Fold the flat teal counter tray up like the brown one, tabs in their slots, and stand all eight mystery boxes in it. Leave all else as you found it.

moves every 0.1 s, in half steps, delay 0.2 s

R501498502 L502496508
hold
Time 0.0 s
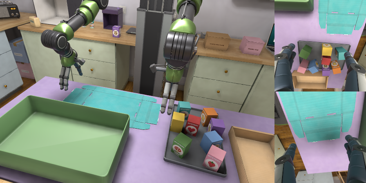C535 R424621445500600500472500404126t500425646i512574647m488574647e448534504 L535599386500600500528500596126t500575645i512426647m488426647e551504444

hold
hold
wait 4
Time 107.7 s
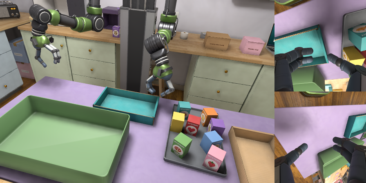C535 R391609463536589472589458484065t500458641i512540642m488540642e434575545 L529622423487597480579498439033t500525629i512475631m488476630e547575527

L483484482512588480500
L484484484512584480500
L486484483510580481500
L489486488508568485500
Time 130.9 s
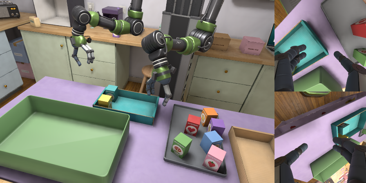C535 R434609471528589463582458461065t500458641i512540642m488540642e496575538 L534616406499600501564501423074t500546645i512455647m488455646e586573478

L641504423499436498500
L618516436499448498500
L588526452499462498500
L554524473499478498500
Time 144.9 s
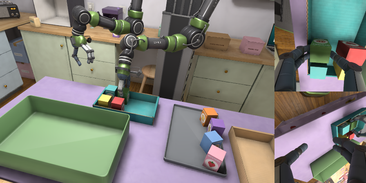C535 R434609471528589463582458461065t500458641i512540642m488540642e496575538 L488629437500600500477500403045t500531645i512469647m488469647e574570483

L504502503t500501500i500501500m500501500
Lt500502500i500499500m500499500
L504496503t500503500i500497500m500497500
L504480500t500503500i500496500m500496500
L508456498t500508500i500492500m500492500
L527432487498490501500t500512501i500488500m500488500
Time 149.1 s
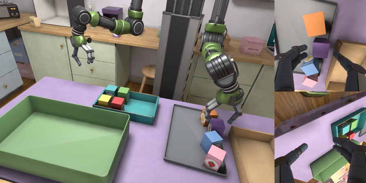C535 R434609471528589463582458461065t500458641i512540642m488540642e496575538 L590624386500600500598500482066t500542646i512459647m488459647e596573472

L501518502t500495500i500505500m500505500
Lt500495500i500505500m500505500
Lt500495500i500505500m500505500
Lt500495500i500505500m500505500
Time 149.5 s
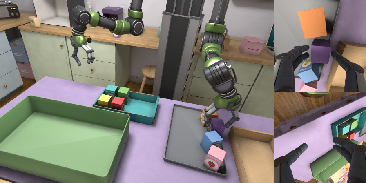C535 R434609471528589463582458461065t500458641i512540642m488540642e496575538 L590628386500600500598500482056t500537646i512464647m488464647e596573472

L501494502t500495500i500505500m500505500
L501470502t500495500i500505500m500505500
L501440502t500495500i500505500m500505500
L501404502t500498500i500501500m500501500
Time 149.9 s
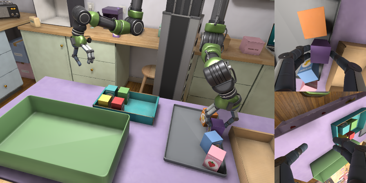C535 R434609471528589463582458461065t500458641i512540642m488540642e496575538 L590628386500600500598500482046t500532646i512468647m488469647e596573472

L493378504500504500500t500495499i500503499m500503499
L460384515500522500500t500492497i500506498m500506498
L420408525500542500500t500490497i500507498m500507498
L383446536500560500500i500508499m500508499
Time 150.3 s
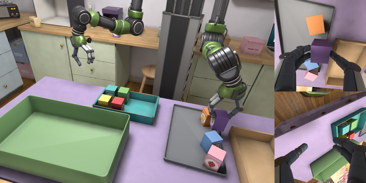C535 R434609471528589463582458461065t500458641i512540642m488540642e496575538 L588611386500600500598500479044t500531646i512470647m488470647e595572471

L362474543500572500500i500508499
L350492547500578500500
L347498549500580500500
L347502549500580500500
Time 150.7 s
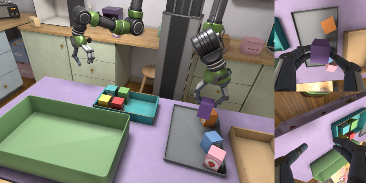C535 R434609471528589463582458461065t500458641i512540642m488540642e496575538 L568604392500600500584500445043t500530645i512470647m488470647e592573475

L344504548501580502500
L344504548501582502500
L344504548501582502500
L344502548499582503500
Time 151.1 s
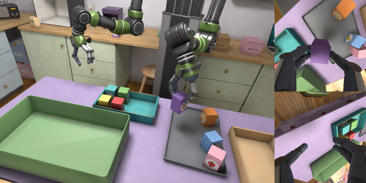C535 R434609471528589463582458461065t500458641i512540642m488540642e496575538 L542605399501600500552500414043t500530645i512470647m488470647e587573477

L346502547499580503500
L348504546499578503500
L356506544501576502500
L380514538501564502500
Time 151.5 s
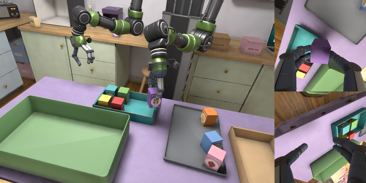C535 R434609471528589463582458461065t500458641i512540642m488540642e496575538 L517605406501600499509499400043t500530645i512470647m488470647e581571476

L407522530501548502500
L444520519501530502500
hold
hold
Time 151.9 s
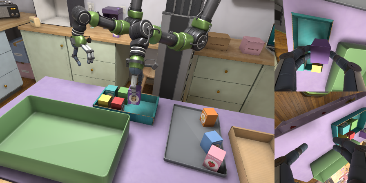C535 R433609471528589463582458461065t500458641i512540642m488540642e496575538 L500608411501600500479500402043t500530645i512470647m488470647e574569475

L500500500
L502498499499500503500
hold
hold
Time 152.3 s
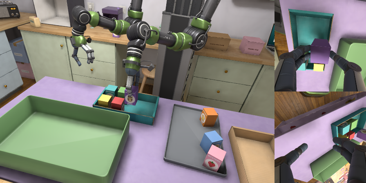C535 R434609471528589463582458461065t500458641i512540642m488540642e496575538 L499609411501600500476500403043t500530645i512470647m488470647e574569475

L502526499
L504552498501500502500
L504572498
L503576501
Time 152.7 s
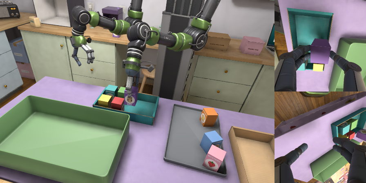C535 R433609471528589463582458461065t500458641i512540642m488540642e496575538 L499612411500600500477500403043t500530645i512470647m488470647e575569475

L503574501
L503568501
L503556501
L503542501
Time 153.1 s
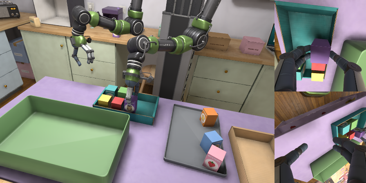C535 R433609471528589463582458461065t500458641i512540642m488540642e496575538 L499624411500600500477500403043t500530645i512470647m488470647e575570476

hold
L501510502
hold
hold
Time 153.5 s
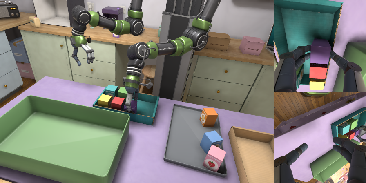C535 R434609471528589463582458461065t500458641i512540642m488540642e496575538 L499629411499600500477500403043t500530645i512470647m488470647e575570476

hold
Lt500496499i500504499m500504499
L504502503t500501500i500501500m500501500
Lt500502500i500498500m500498500
L504498503t500502500i500497500m500497500
L501482502t500503500i500496500m500496500
L505460502t500508500i500492500m500492500
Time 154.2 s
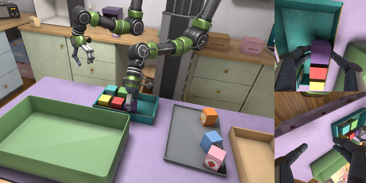C535 R434609471528589463582458461065t500458641i512540642m488540642e496575538 L499629411499600500477500403046t500533645i512469647m488469647e576570476

L519434501500498500500t500513500i500487500m500487500
L542420498500496500500
L576434493500492500500
L609462491500490500500
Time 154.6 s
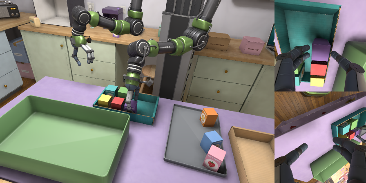C535 R433609471528589463582458461065t500458641i512540642m488540642e496575538 L500623411499600500477500403064t500542645i512460647m488460647e577570477

L630484488502488499500
L641494487502488499500t500501501
L643496486499488498500
L644498488499488498500
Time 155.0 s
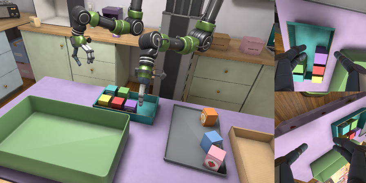C535 R434609471528589463582458461065t500458641i512540642m488540642e496575538 L517616409499600500482500402074t500546645i512455647m488455647e588574482

L642500489499486498500
L642500489500486500500
L641500487500486500500
L641498487499486498500
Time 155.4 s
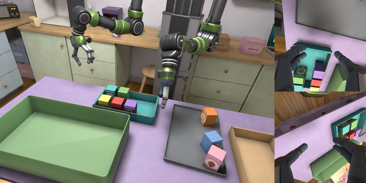C535 R434609471528589463582458461065t500458641i512540642m488540642e496575538 L540616407499600500489500401075t500547646i512455647m488455647e599575490

L641498487499488498500
L642500489499488498500
L642500489499488498500
L637504489499486498500
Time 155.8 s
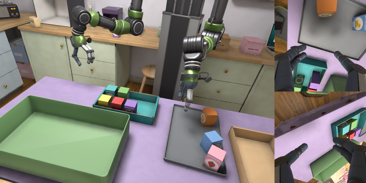C535 R434609471528589463582458461065t500458641i512540642m488540642e496575538 L562616405499600500497500400075t500547646i512455647m488455647e604575498

L616516491499488498500
L590526494
L555524497500494500500
hold
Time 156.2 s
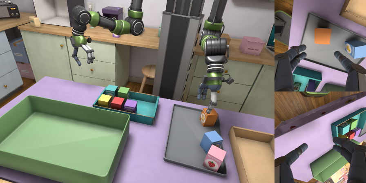C535 R434609471528589463582458461065t500458641i512540642m488540642e496575538 L583618403499600500504500400075t500547646i512455647m488455647e604575504

L512506500
hold
hold
hold
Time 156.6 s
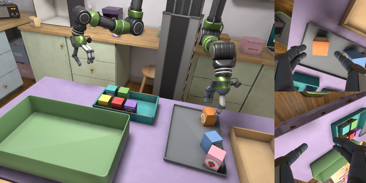C535 R434609471528589463582458461065t500458641i512540642m488540642e496575538 L588620403499600500506500400075t500547646i512455647m488455647e604575505

L500516500499500498500t500496500i500505500m500505500
L498532501499498498500
L498544501t500496500i500505500m500505500
L499546503t500495500i500505500m500505500
L501532502i500505500m500505500
